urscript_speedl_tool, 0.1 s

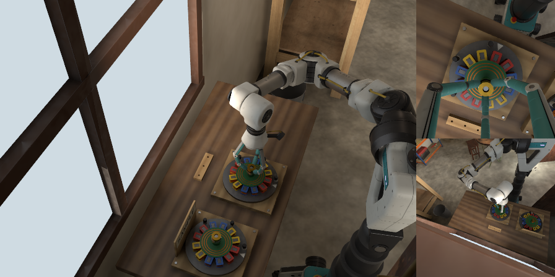R 146 1293 937, 1 100 0, -49 0 -87, 25, tips 0 -18 199, 16 9 199, -17 9 199. Base. Camera 1386, 0 77 64, 100 0 0

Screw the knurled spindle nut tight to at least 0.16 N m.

speedl(in_tool([0.000, 0.000, 0.000, 0.00, 0.00, -0.54]), a=5)
rq_move(217)
set_thumb([0.000, 0.000, 0.000])
set_index([0.002, 0.011, 0.001])
set_middle([-0.013, 0.000, 0.001])
set_base([0.000, 0.000, 0.00])
